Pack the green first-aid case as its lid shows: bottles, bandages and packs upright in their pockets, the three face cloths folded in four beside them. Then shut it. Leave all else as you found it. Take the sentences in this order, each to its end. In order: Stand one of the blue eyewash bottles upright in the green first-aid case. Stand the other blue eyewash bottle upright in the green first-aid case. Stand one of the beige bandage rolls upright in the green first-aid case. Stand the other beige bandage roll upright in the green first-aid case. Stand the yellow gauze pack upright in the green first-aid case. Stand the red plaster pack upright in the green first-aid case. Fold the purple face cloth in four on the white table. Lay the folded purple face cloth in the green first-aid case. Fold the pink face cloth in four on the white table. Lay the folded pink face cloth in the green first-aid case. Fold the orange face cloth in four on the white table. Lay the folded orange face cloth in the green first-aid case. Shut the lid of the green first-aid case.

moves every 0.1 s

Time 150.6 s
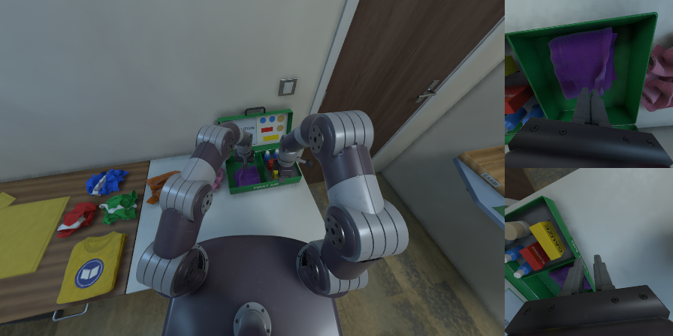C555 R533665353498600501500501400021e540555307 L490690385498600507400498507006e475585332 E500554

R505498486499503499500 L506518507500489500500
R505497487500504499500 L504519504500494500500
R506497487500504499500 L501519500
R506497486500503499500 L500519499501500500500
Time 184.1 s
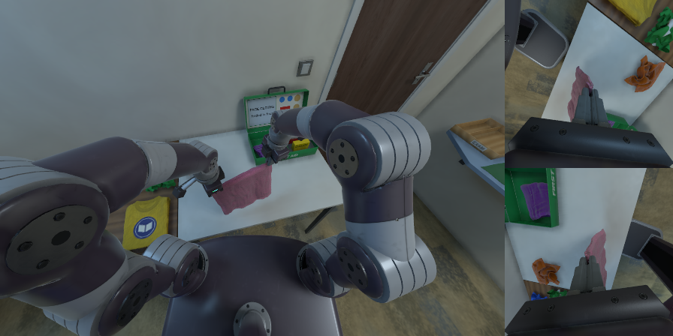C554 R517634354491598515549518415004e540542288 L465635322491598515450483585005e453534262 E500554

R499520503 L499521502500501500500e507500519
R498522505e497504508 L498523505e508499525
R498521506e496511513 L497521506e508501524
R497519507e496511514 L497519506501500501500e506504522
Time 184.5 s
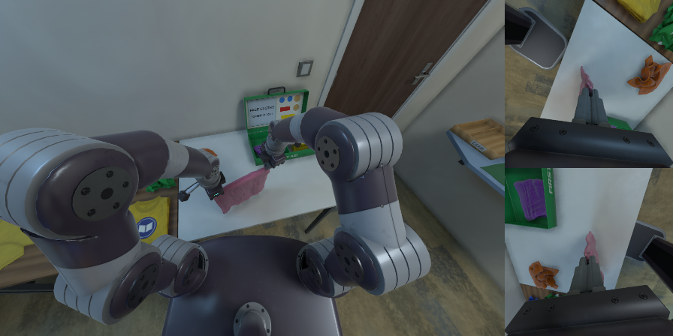C554 R516644356491599515549517415004e538547293 L464646324491599515450483585005e456535271 E500554

R495515508 L495515508e505505520
R494511510502500501500 L493512510e504505518
R493509512 L492510512501500501500e502505517
R492507513 L492508513502500501500e501505515
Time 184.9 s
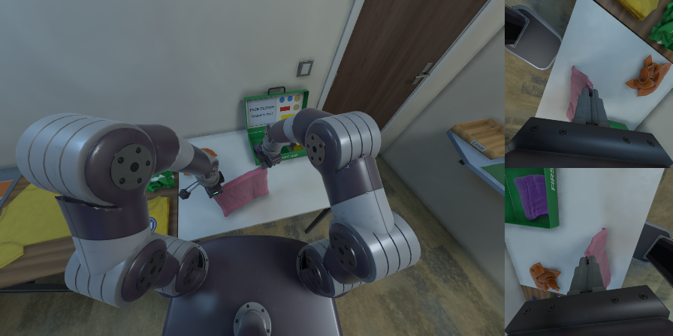C554 R513649361490598516549519415004e536550299 L461651329490598516451482585005e457537280 E500554

R492506514501500500500 L492506514e500504514
R492505514502500501500 L491505514501500501500e500504514
R491505514 L491504514501500501500e499505514
R491505514 L491504515e499505513
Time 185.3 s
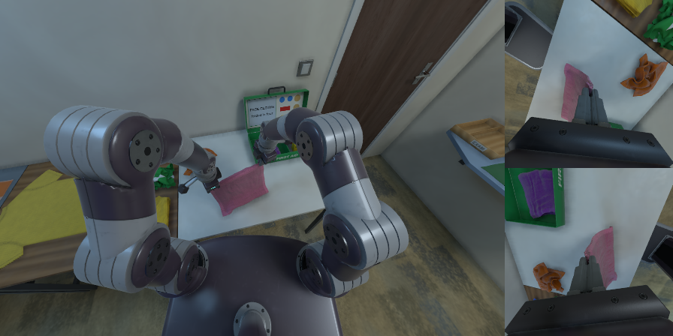C554 R509652368490598517549520415004e533554304 L457653335490598517451480585005e457539286 E500554

R492505515 L490505515501500501500e498505514
R492506515502500501500 L490506515502500501500e498505515
R491507515 L491506515
R491507515 L491507514501500501500
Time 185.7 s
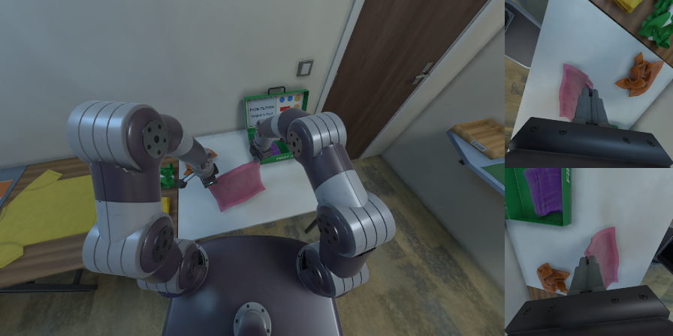C554 R505655374489598518549521416004e531559310 L453657342490598518451479584005e456541293 E500554

R492506514 L491506514501500501500
R495504508 L495503508
L498500502
hold
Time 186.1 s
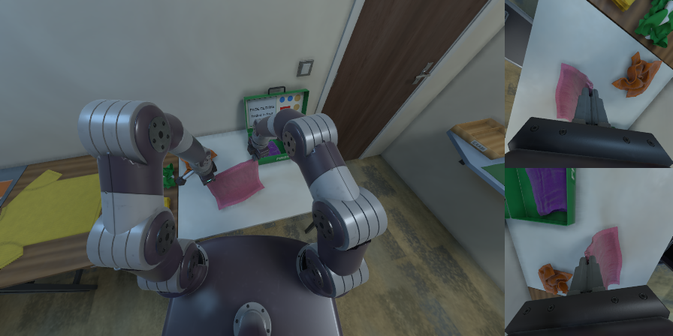C555 R503657377489598518549521416004e529562313 L451658345489598519451478584005e456543296 E500554

R501498499501500500500
hold
hold
hold
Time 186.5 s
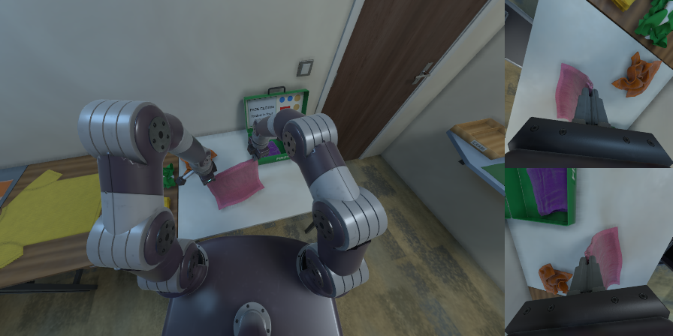C554 R503657378489598519549522416004e529562313 L451658345489598519451478584005e455543296 E500554

hold
hold
hold
hold
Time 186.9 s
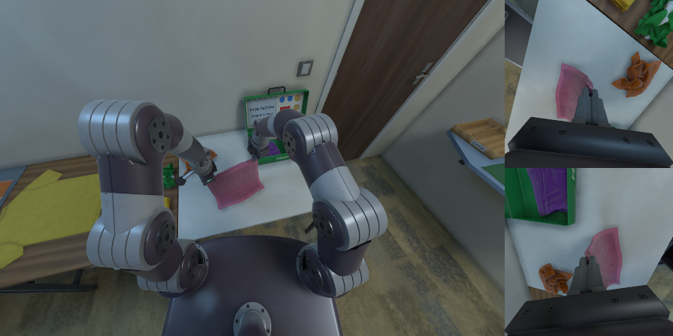C554 R503657378489598519549522416004e529562313 L451658345489598519451478584005e455543296 E500554

hold
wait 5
R498505506501501501500 L497505506
R496511513 L495511514501501501500
R495514516 L493513518
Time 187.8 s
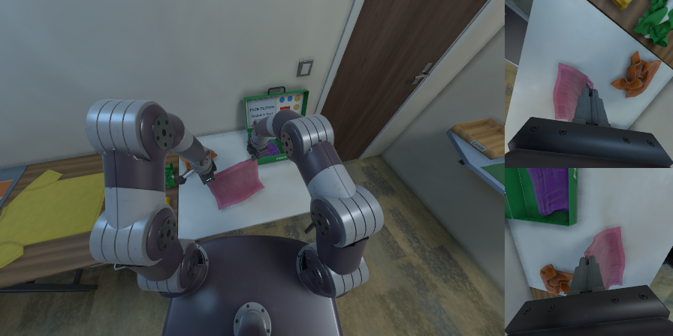C554 R502659381488597519548522415004e528565316 L450661349489597519451478584005e455545301 E500554

R494514516501501500500 L493513518
R494513515 L493513517501501501500
R495512514502501500500 L493513516
R495513513 L494513515501501500500
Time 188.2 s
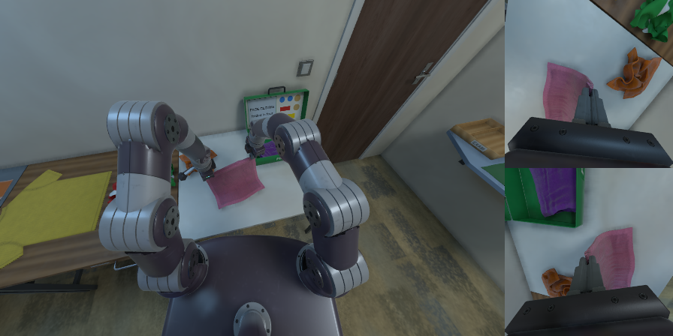C554 R499666388489597520547523415004e525574322 L447668357488597520452477585005e453552310 E500554

R495515512501501501500 L494514514
R496517511 L495516512
R497517509 L496517510
R497517506500500499500 L496517507
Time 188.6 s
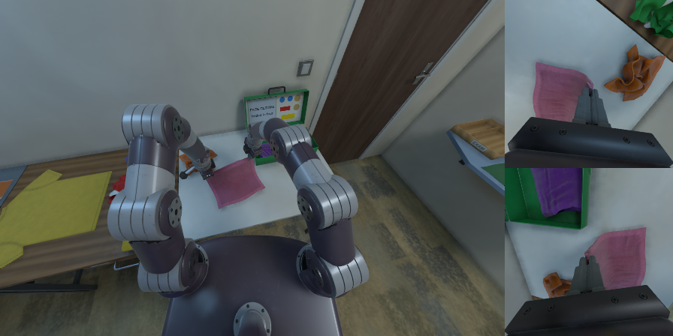C555 R497674393488597520547523415004e524582327 L444676362489597520453477585005e452559316 E500554

R497517504 L497517505500500500500
R499516501499500500500 L499517502499500500500
R502515498498500499500 L501514498498500499500
R505512493498500499500 L504512492498500499500
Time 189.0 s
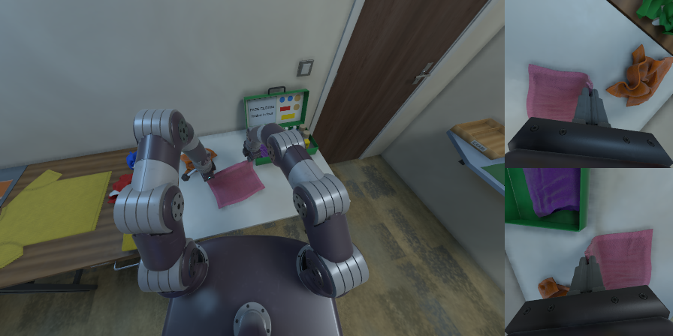C555 R497681394490598518547521414004e523587328 L444682363490598518452479585005e451563320 E500554

R507510488498501499500 L506511488498500499500
R509509485497501498500 L508509486497501498500
R509508484497500498500 L509508484497500498500
R509508484497500498500 L509508484497500499500
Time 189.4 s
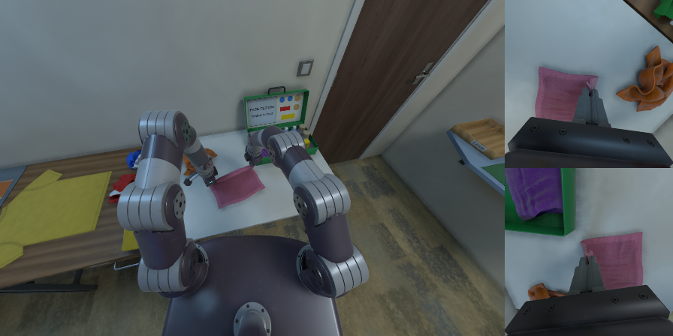C555 R500685388492599514547516413004e523587328 L447687357492599514452484586005e452565321 E500554

R509508484497500498500 L509508484497500499500
R509508484497500498500 L509509483497500498500
R508508484497500499500 L508509484497500498500
R508509485497500499500 L507509485497500499500
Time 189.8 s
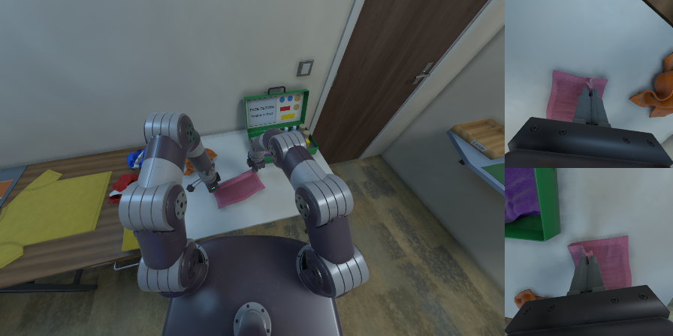C554 R504689382494599510548512413004e524586327 L451691351495599510452489587005e454567322 E500554

R508509486497500498500 L507510486497500499500
R507510487497500498500 L507511487497501498500
R506511488497500498500 L507511487497501498500
R506512488497500498500 L506512488497500498500
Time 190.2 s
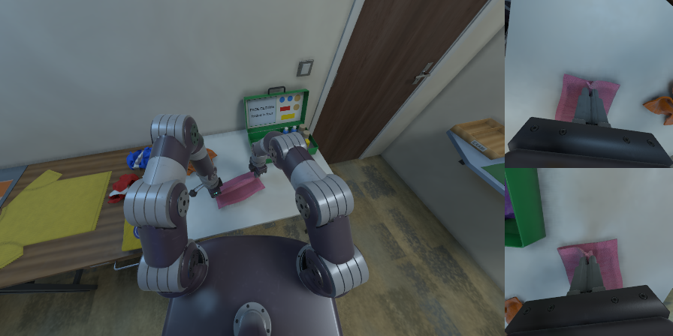C554 R506694376497600506548506413004e524588327 L453696346497600505452494588005e455570325 E500554

R506510489497500498500 L506511488
R504506493 L504506492499500499500
hold
hold
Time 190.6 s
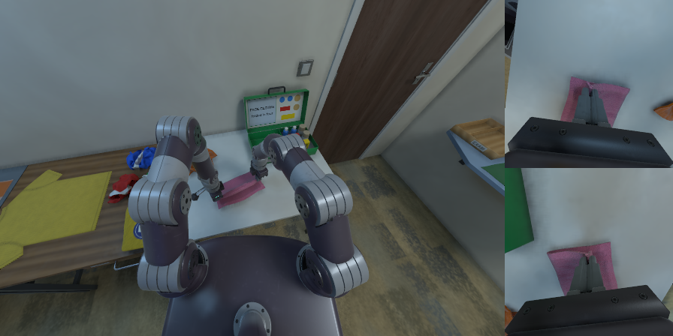C554 R508698374498600503548503412004e524589328 L455699343498600503452496588005e456572327 E500554

hold
hold
R502505497499500500500 L501506498499500500500
R504511495498500499500 L503512497498500499500
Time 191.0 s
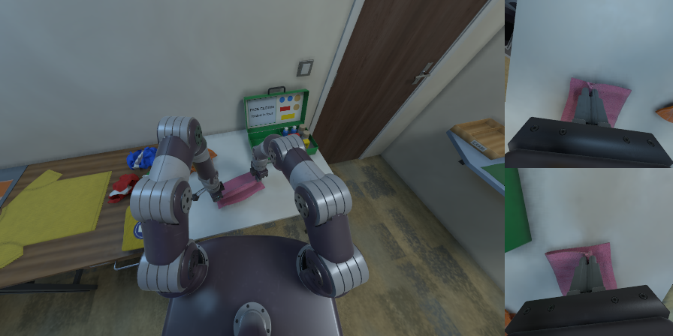C554 R508699373499600502548502412004e524590328 L455701343499600502452498588004e456573328 E500554

R504514495498500499500 L504514497498500499500
R504513496498500499500 L503514497498500499500
R503510496 L502511496
R502508497 L501508497
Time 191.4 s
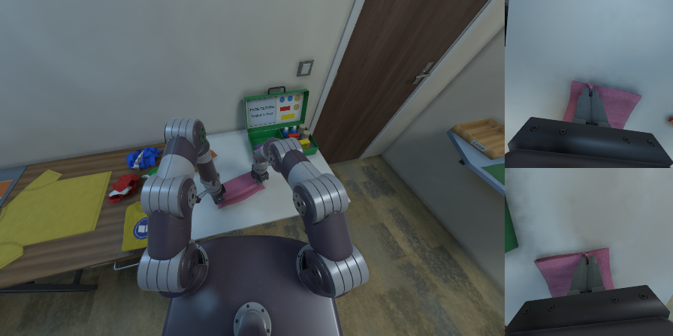C555 R510705372500600500548500412004e524595329 L456707342500600500452500588004e456579332 E500554

R501507498 L501507497
R501507498 L501508497
hold
L500501498
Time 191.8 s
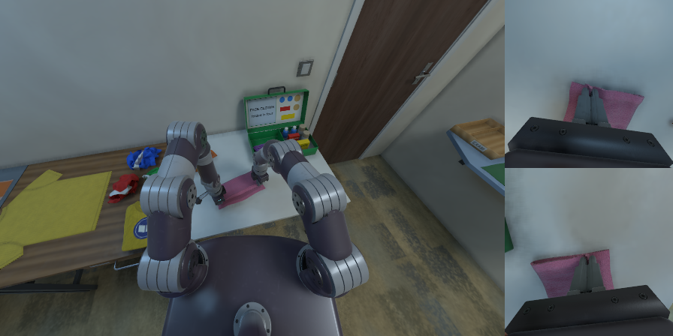C554 R510707372500600500548500412004e524596330 L457708342500600500452500588005e456581332 E500554

hold
hold
R502501496500500500514 L502502495500500500514
R504501493 L503502493
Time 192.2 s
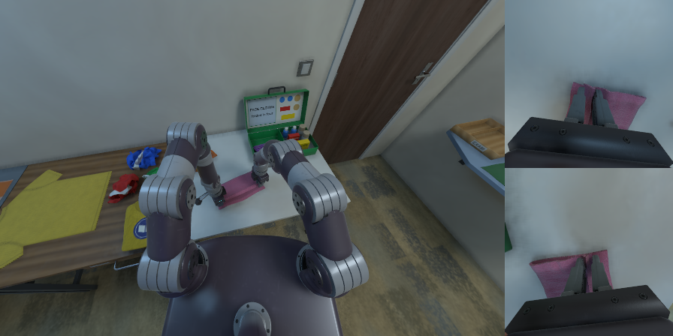C554 R510707371499600500548501412018e524596329 L457709340500600500452500588018e457581331 E500554

L502500495
hold
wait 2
R501500498
hold
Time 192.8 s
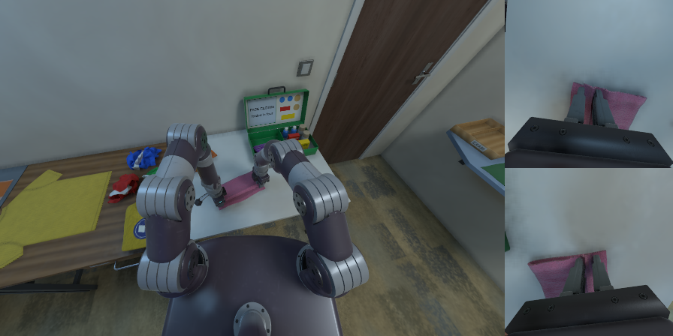C554 R510707370500600500548500412018e525595329 L457708340500600501452500588018e457581331 E500554

hold
hold
R503501495500500500516 L502501494499500500516
R504501492 L504501491
R503500493
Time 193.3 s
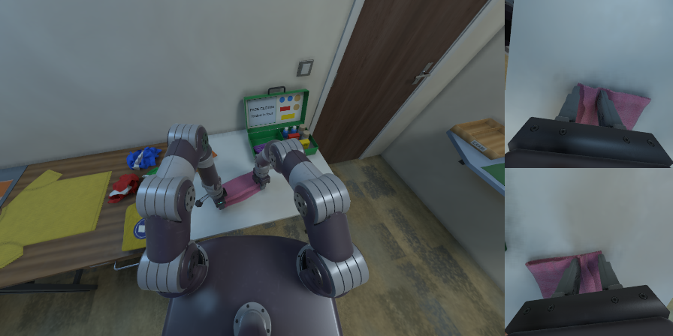C554 R511707369499600501548501412034e525595329 L458709338500600500452500588035e458581330 E500554

L501500497
hold
hold
R501500499
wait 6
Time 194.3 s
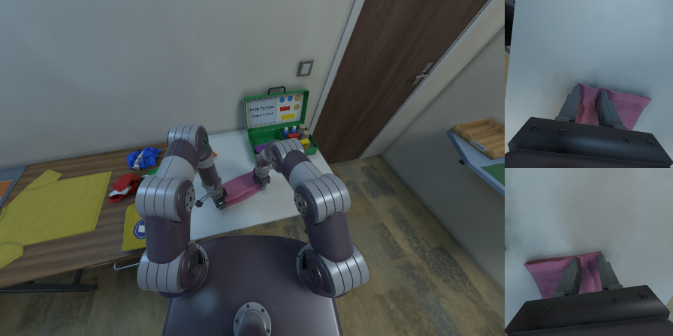C554 R511707368499600500548501412034e525594329 L458709338500600500452500588035e458581330 E500554

R501488499500500499510 L500488498500500501510
R501477499500501499500 L501477499500501501500e500481487
R499475498500505500500 L501475502500505500500e499479487
R497479496499510501500 L500479505500510499500
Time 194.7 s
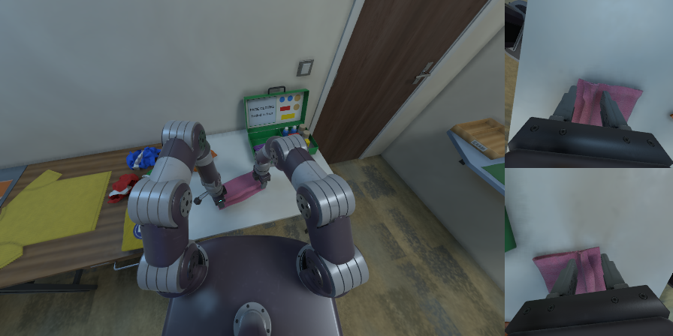C554 R511700368500600501545501411044e525588327 L458701339500600500454500589045e458574325 E500554

R496487496499514501500 L500487509500514499500
R496494497500516500500 L500494511500516500500
R496497496500517500500 L499497513500517500500
R495497495500517501500 L499497513500518499500
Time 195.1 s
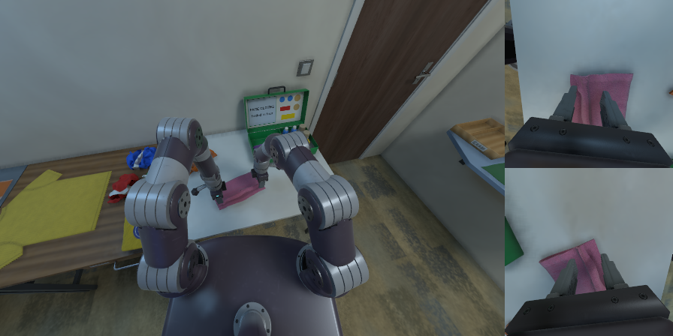C555 R510696366499600500523500403044e525585325 L458697344501600500476500597045e457572324 E500554

R495497494500517501500 L500497512500518499500
R496496495500518500500 L500496511500518500500
R496496495500518500500 L500496512500518500500
R495497495500517501500 L500496513500517500500
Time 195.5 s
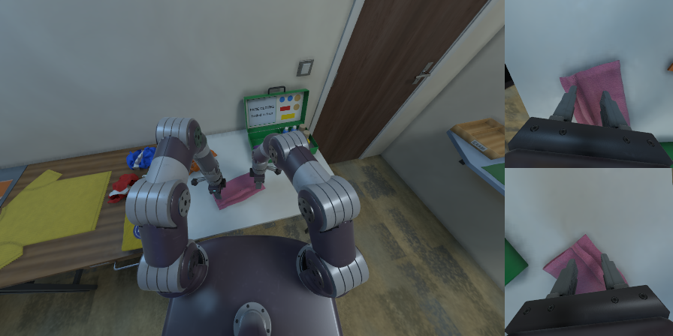C554 R507695365498600501496501400044e524583324 L458696349502600499504501600045e456573325 E500554

R495497495501517501500 L499497512500517500500
R496496495501518501500 L499497512500518499500
R496496495500517501500 L500496512500517499500
R495497496500517501500 L500496512500517500500
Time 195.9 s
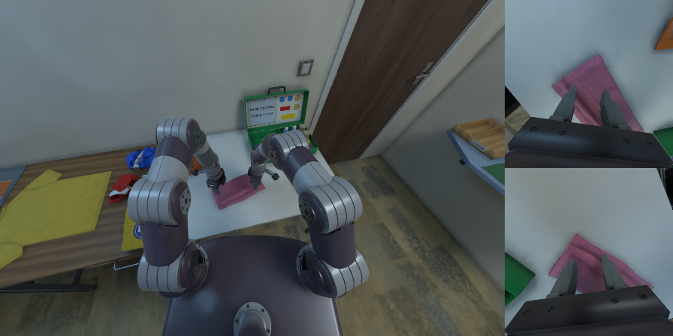C554 R505693363497600502470501405044e523581322 L458695355503600498530501595045e455574327 E500554

R495497496500518500500 L500497512500517500500
R496497495500518500500 L500497512500517499500
R496496495500517501500 L499496512500518499500
R496496495500517501500 L499496512501518500500
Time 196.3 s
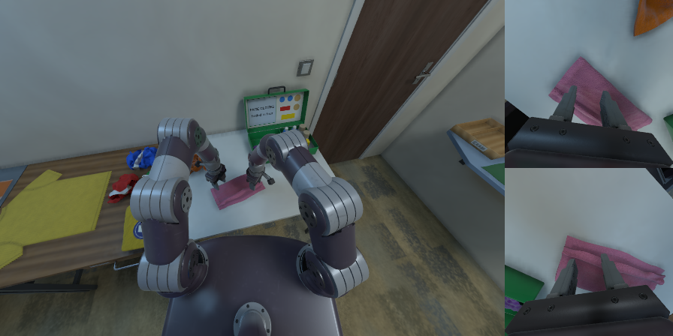C555 R503692361497600503446501416044e522580321 L457694361503600497554501584045e455575328 E500554

R496497495500517501500 L500496511501517500500
R496497495500517501500 L501496511500517499500
R496496495500517501500 L500496512500517499500
R496497495500516500500 L499497511500516500500
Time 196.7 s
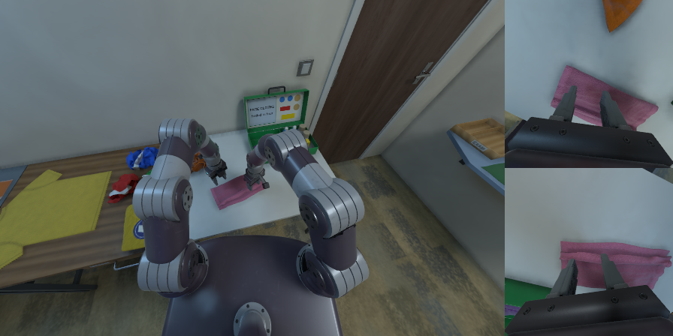C555 R501691359497600504423500436044e520578319 L457693367503600496576500565045e455577330 E500554

R497498497500510500500 L500498506500510500500
hold
hold
hold
hold
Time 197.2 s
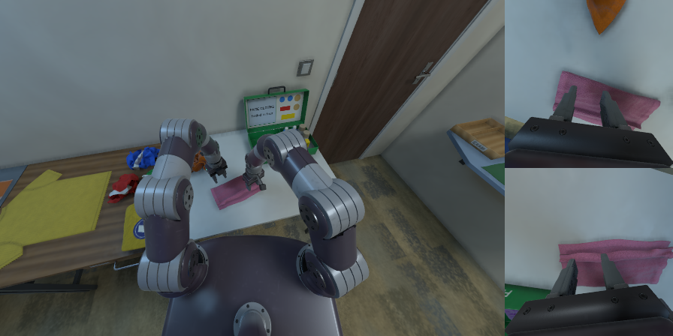C555 R500691359497600504420500440044e520578319 L457692368503600496580500560045e455577330 E500554

R490505496501503501500 L511505503499503499500
R479511493502506501500 L522511506498506499500
R475514492503506502500 L526514508498506499500
R475513492503506502500 L526513507498506498500
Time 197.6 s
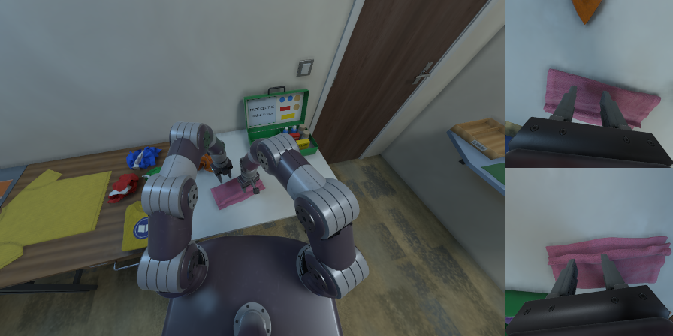C555 R492696356496600507415500447044e513583317 L466697371504600492584501554045e461585333 E500554

R478514493503506502500 L523514505499506498500
R482514494502504501500 L518514505499504499500
R489512495501502501500 L512512503499503499500
R495510497501501501500 L506510501
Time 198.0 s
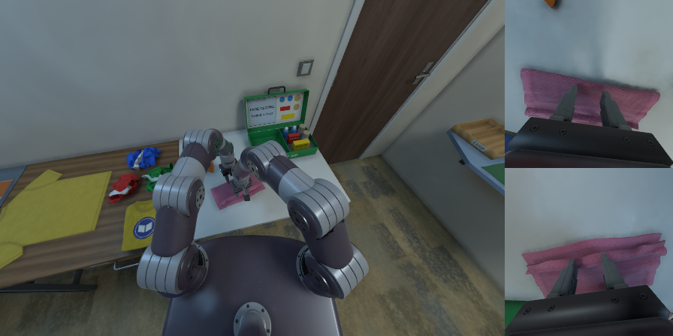C555 R485701354495599510413500451044e510587317 L472703373505599490588501548045e463591335 E500554

R498509498 L503509500
R499509499 L501508500
R500509500 L501509499
R501509499 L500509499
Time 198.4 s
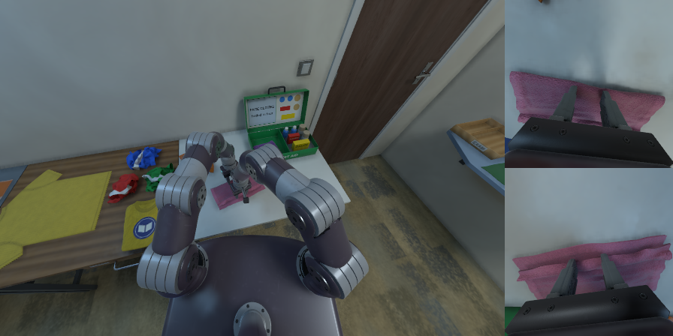C554 R484706354495599510413500452044e509590318 L473707373505599490588500548045e464595336 E500554

hold
R501501499 L500501499
R501501499500501500500
hold
